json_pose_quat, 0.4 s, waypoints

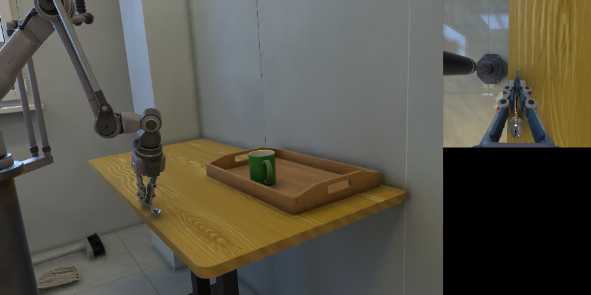R 301 204 755, -30 20 -93, 71 70 -8, 7. Camera 773 -634 1078, -27 94 -21, 96 26 -9
{"arm": {"position": [0.301, 0.204, 0.755], "rotation": [0.178, -0.384, -0.905, -0.033], "gripper": 0.007}}

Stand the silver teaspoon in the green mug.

{"arm": {"position": [0.382, 0.262, 0.826], "rotation": [0.240, -0.481, -0.820, -0.197], "gripper": 0.000}}
